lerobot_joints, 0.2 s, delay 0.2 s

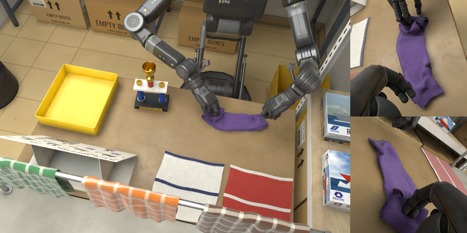R joints 65 40 -82 99 59 -35 12, 505 -54 22, 12 16 -98, 61 77 20, 33, tips 15 23 124, 23 71 126, 7 71 125, -10 41 65, -22 39 59. L joints 50 23 -21 82 56 -103 -45, 527 210 87, -7 20 -98, -32 92 21, 32, tips 15 -23 124, 23 -70 126, 6 -70 125, -10 -41 66, -21 -39 60. Torso joints 296. Base. Camera 1293 -112 1173, -53 -7 -84, -14 99 1
{"right_j1.pos": 64.6, "right_j2.pos": 40.2, "right_j3.pos": -82.2, "right_j4.pos": 98.8, "right_j5.pos": 58.9, "right_j6.pos": -35.2, "right_j7.pos": 12.0, "right_grip.pos": 35, "right_thumb_x.pos": 14.7, "right_thumb_y.pos": 22.5, "right_thumb_z.pos": 124.2, "right_index_x.pos": 23.4, "right_index_y.pos": 70.5, "right_index_z.pos": 125.6, "right_middle_x.pos": 6.7, "right_middle_y.pos": 70.9, "right_middle_z.pos": 124.9, "right_ring_x.pos": -10.3, "right_ring_y.pos": 40.6, "right_ring_z.pos": 65.4, "right_little_x.pos": -21.6, "right_little_y.pos": 39.3, "right_little_z.pos": 59.4, "left_j1.pos": 49.7, "left_j2.pos": 23.2, "left_j3.pos": -21.2, "left_j4.pos": 81.8, "left_j5.pos": 56.2, "left_j6.pos": -103.1, "left_j7.pos": -45.2, "left_grip.pos": 33, "left_thumb_x.pos": 15.0, "left_thumb_y.pos": -23.2, "left_thumb_z.pos": 124.0, "left_index_x.pos": 23.3, "left_index_y.pos": -70.2, "left_index_z.pos": 125.6, "left_middle_x.pos": 6.3, "left_middle_y.pos": -69.7, "left_middle_z.pos": 124.9, "left_ring_x.pos": -10.2, "left_ring_y.pos": -40.5, "left_ring_z.pos": 66.1, "left_little_x.pos": -21.1, "left_little_y.pos": -39.0, "left_little_z.pos": 59.6, "t1.pos": 296.1, "forward.pos": 0.0, "left.pos": 0.0, "turn_left.pos": 0.0}

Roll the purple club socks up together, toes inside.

{"right_j1.pos": 64.4, "right_j2.pos": 40.0, "right_j3.pos": -82.3, "right_j4.pos": 98.4, "right_j5.pos": 58.7, "right_j6.pos": -35.1, "right_j7.pos": 12.0, "right_grip.pos": 26, "right_thumb_x.pos": 14.7, "right_thumb_y.pos": 27.5, "right_thumb_z.pos": 124.2, "right_index_x.pos": 23.5, "right_index_y.pos": 67.1, "right_index_z.pos": 125.1, "right_middle_x.pos": 5.7, "right_middle_y.pos": 67.1, "right_middle_z.pos": 124.9, "right_ring_x.pos": -10.3, "right_ring_y.pos": 40.6, "right_ring_z.pos": 65.6, "right_little_x.pos": -20.9, "right_little_y.pos": 39.4, "right_little_z.pos": 58.7, "left_j1.pos": 49.8, "left_j2.pos": 23.2, "left_j3.pos": -21.2, "left_j4.pos": 81.7, "left_j5.pos": 56.2, "left_j6.pos": -103.1, "left_j7.pos": -45.2, "left_grip.pos": 33, "left_thumb_x.pos": 14.9, "left_thumb_y.pos": -22.6, "left_thumb_z.pos": 123.9, "left_index_x.pos": 23.3, "left_index_y.pos": -70.2, "left_index_z.pos": 125.6, "left_middle_x.pos": 6.4, "left_middle_y.pos": -70.5, "left_middle_z.pos": 124.5, "left_ring_x.pos": -10.3, "left_ring_y.pos": -40.5, "left_ring_z.pos": 65.4, "left_little_x.pos": -20.8, "left_little_y.pos": -38.9, "left_little_z.pos": 59.7, "t1.pos": 296.0, "forward.pos": 0.0, "left.pos": 0.0, "turn_left.pos": 0.0}
